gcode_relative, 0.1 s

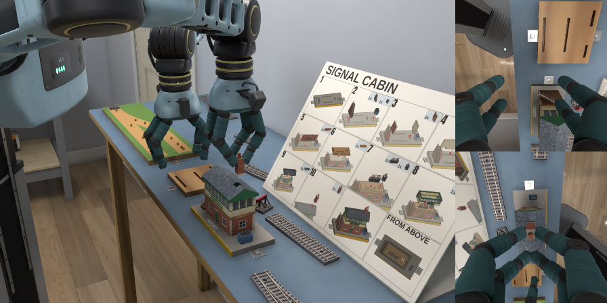R 431 -100 1014, 0 -1 -100, -88 -47 1, 7, tips 19 -12 131, 19 11 132, -19 6 130, -19 -6 130. L 320 2 968, 1 0 -100, 87 49 1, 69, tips 18 42 131, 19 -42 131, -19 -42 131, -19 42 131. Base. Camera 454 -816 1310, -4 92 -38, 100 5 -1

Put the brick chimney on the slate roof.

T1 G91 G1 X-0.5 Y-0.2 Z-3.7 A0.0 B0.0 C0.0 S0.0
T2 G91 G1 X0.0 Y0.0 Z0.0 A0.0 B0.0 C0.0 S68.4
